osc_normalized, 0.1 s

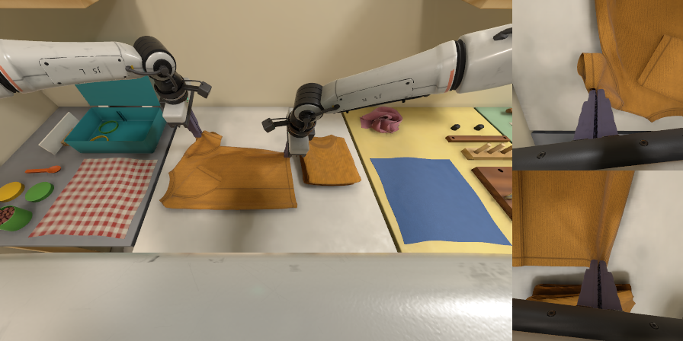R 519 -112 846, 25 0 -97, 97 -1 25, 2. L 564 201 901, 20 0 -98, -98 1 -20, 2. Base. Head 0 57. Camera 140 0 1322, 54 0 -84, 0 -100 0

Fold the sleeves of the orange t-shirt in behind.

[-0.019, 0.001, 0.013, 0.002, -0.048, 0.003, 1.00, -0.076, 0.000, 0.024, 0.005, -0.038, -0.001, 1.00, 0.000, 0.000, 0.000, 0.000, 0.000]
